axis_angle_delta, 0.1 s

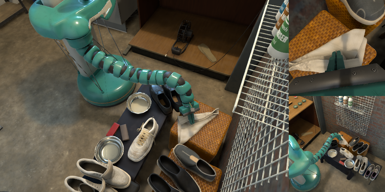R 890 -230 36, 41 -33 -85, -63 -77 0, 3. Camera 933 -781 1094, -31 47 -83, 88 47 -7

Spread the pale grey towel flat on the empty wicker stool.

position: -1.0 1.4 2.2; rotation: -0.33 0.75 -0.57 0.4; gripper: 0.3
